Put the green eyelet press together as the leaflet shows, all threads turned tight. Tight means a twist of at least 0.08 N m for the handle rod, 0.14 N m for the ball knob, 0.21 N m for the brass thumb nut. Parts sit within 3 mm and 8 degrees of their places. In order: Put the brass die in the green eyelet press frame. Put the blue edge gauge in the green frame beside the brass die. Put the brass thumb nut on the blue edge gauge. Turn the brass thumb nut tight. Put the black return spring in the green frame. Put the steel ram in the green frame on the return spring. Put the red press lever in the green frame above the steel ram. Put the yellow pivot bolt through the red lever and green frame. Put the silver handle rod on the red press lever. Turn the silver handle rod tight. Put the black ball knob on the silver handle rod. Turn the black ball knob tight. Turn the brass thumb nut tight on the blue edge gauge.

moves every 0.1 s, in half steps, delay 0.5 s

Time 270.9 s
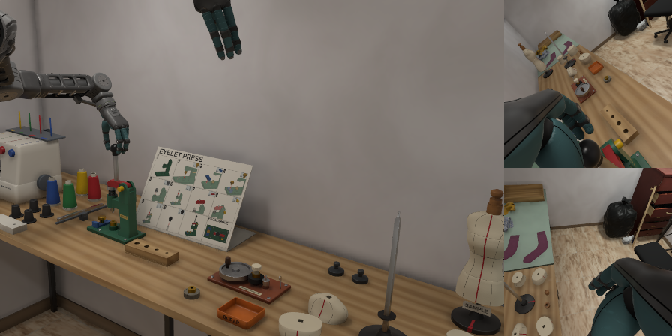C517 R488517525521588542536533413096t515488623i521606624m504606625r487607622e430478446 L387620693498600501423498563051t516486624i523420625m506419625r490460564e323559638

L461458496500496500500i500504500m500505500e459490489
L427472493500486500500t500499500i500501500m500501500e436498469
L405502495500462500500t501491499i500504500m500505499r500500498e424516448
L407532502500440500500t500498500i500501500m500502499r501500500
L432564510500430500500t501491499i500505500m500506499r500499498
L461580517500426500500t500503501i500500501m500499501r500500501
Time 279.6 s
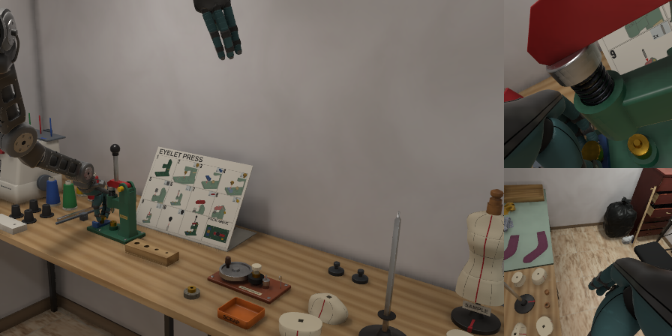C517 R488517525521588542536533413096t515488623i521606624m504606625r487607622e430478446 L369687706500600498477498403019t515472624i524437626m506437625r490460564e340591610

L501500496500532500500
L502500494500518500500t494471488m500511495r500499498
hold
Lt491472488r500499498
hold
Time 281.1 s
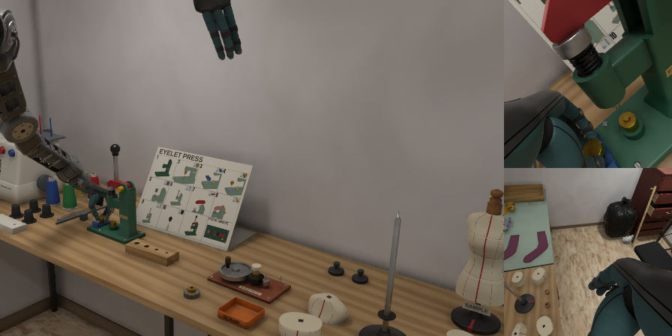C517 R488517525521588542536534413096t515488623i521606624m504606625r487607622e430478446 L368686706499600499432498427017t519469624i524434626m505439625r490457556e338583621

Lt500504500i500497500m500496500
Lt499509500i499493499m500490500r500501502
Lt497511500i499492498m501488499r500501505
Lt497508500i500495499m502489499r500501505
Lt496505501i500499500m501495500r500501505
Lt497501500m500500501r500501505
Lm500502501r500501504
Lt500499500i500501500m500502500r500501503
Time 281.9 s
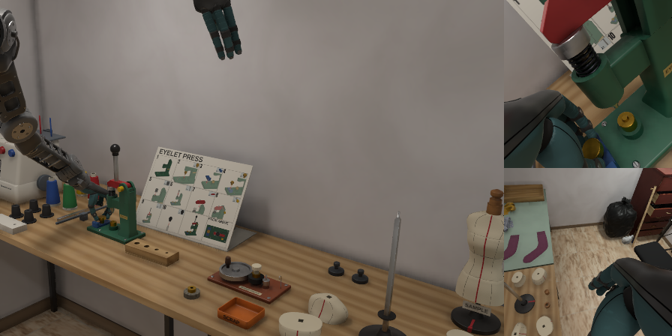C517 R488517525521588542536533413096t515488623i521606624m504606625r487607622e430478446 L368686705499600498431498428027t519473624i524429626m505433625r490457556e337583621

hold
hold
L497480501t500510500i500490500m500490500
L491460501
L466438495m500492500
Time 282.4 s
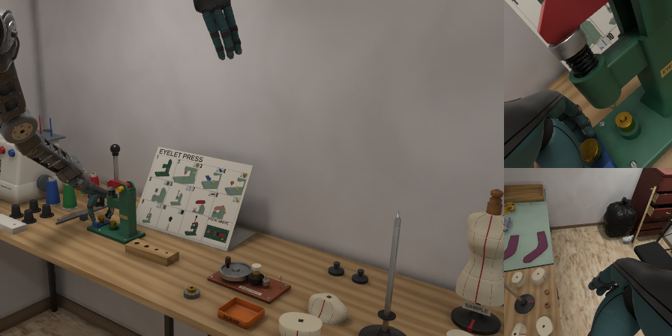C517 R488517525521588542536533413096t515488623i521606624m504606625r487607622e430478446 L368686705499600498431498428041t515481624i523425626m506424625r490459564e337583621

L445424482
L432426451500502500500
L435436420
L443450402498500499500
L453458403
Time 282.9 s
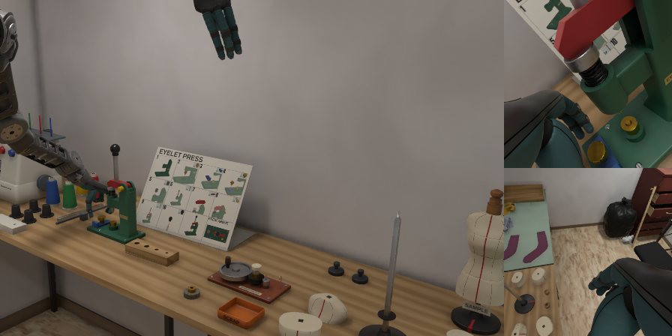C517 R488517525521588542536533413096t515488623i521606624m504606625r487607622e430478446 L367681705499600498431498428057t515489624i523417626m506417625r490460566e332583619

L466470424
L477480448
L489490475
hold
hold
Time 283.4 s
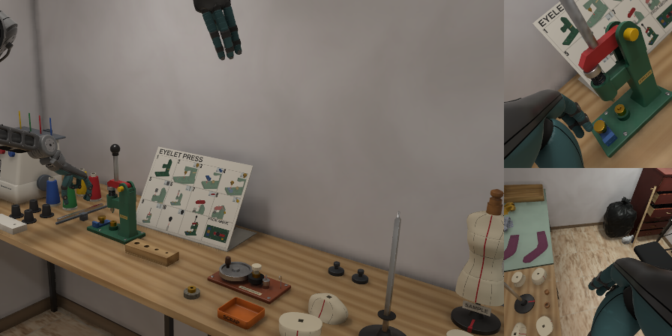C517 R488517525521588542536533413096t515488623i521606624m504606625r487607622e430478446 L351664689498600498431497428060t515491624i523415626m506416625r490460566e302578602

L500500500
hold
hold
hold
hold
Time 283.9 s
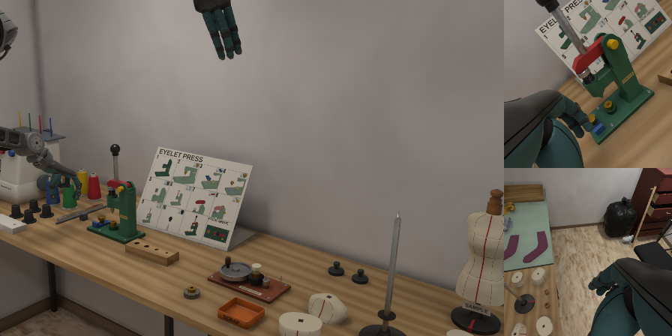C517 R488517525521588542536533413096t515488623i521606624m504606625r487607622e430478446 L347660679498600498431497428060t515491624i523415626m506416625r490460566e293574591

hold
hold
hold
hold
hold
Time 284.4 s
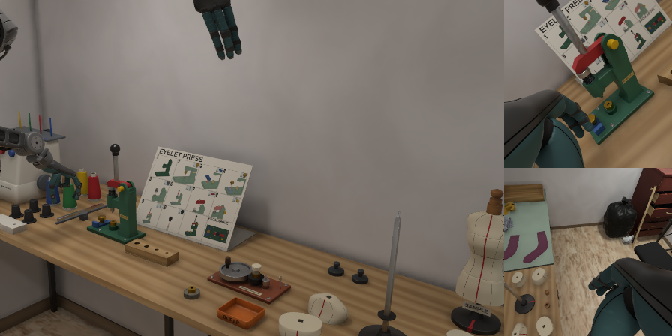C517 R488517525521588542536533413096t515488623i521606624m504606625r487607622e430478446 L347660679498600498431497428060t515491624i523415626m506416625r490460566e293574591

hold
hold
hold
hold
hold
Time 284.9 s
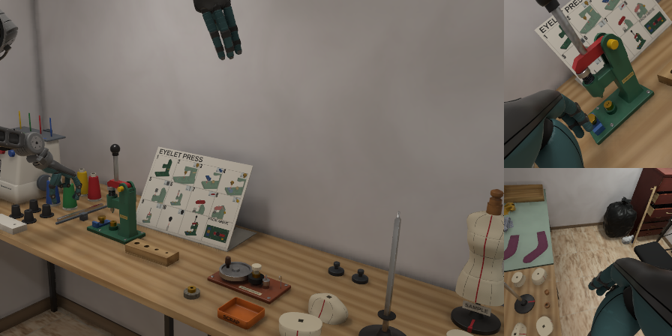C517 R488517525521588542536533413096t515488623i521606624m504606625r487607622e430478446 L347660679498600498431497428060t515491624i523415626m506416625r490460566e293574591

done
